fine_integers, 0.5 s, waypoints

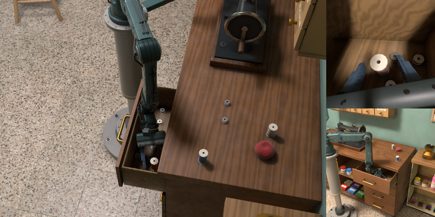R 494 -191 625, 70 -33 -63, -42 -91 0, 66. Camera 1182 -608 2087, -49 33 -81, 55 83 0
49390,-19078,62542,26180,-5722,12464,6605

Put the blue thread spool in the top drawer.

45162,-19687,77007,23971,-9541,11362,6605
